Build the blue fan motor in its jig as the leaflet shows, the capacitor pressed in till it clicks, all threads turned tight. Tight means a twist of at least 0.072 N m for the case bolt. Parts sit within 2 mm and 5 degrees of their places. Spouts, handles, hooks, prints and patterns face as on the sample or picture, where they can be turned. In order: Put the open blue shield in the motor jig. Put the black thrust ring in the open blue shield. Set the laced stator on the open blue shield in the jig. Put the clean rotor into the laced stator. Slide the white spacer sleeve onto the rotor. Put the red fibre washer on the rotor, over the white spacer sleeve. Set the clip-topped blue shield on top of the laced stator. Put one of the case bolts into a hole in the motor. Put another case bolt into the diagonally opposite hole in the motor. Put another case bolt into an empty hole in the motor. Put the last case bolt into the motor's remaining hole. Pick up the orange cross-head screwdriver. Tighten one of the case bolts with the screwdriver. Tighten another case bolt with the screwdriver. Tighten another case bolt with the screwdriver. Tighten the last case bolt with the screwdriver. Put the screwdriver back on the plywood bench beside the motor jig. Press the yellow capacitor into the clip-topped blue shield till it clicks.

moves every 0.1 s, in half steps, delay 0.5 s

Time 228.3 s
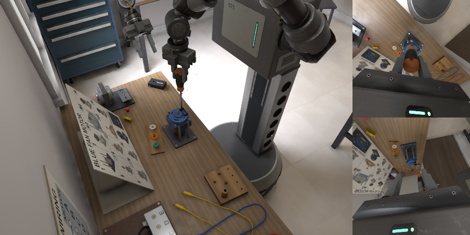C547 R465656484537573442584500554051e450600588 L497659446500600500591500460032e544555414

L502500499500390500500e494514487
L502498499500392500500
L502498499500390500500
L501500502500390500500
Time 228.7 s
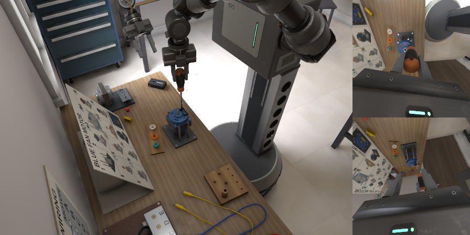C547 R465656484537573442584500554051e450599588 L497659445500600500593500536032e542557410

L500500500500390500500e494512490
L501500502500390500500
L501498502500390500500
L501498502500390500500
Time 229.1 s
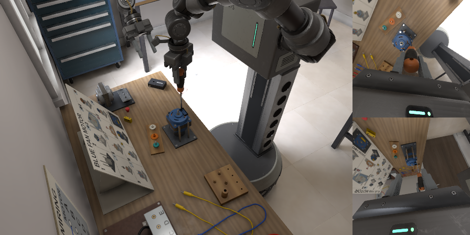C547 R465656484537573442584500554051e450600588 L498659445500600500541500591032e541561407

L502500499500390500500e495514492
L502500499500390500500
L501500502500390500500
L501498502500390500500e492514491
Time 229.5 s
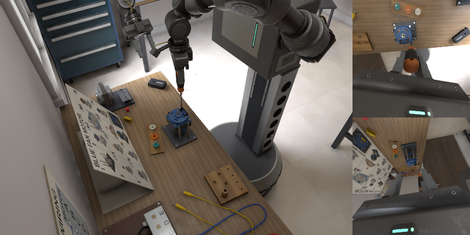C547 R465656484537573442584500554051e450600588 L498659445500600500464500593032e540564404

L500498500500390500500
L500500500500390500500
L501500502502398499500e494512494
L500502500500406500500
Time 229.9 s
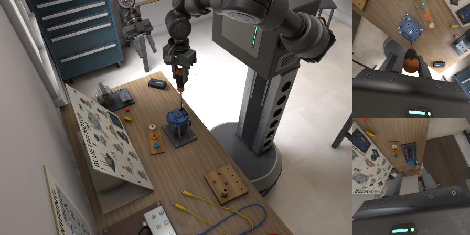C547 R465656484537573442584500554051e450600588 L498659445500600500409500541032e538567402

L500502500500440500500
L501504502500490500500
L500504500500542500500
L502504499500582500500
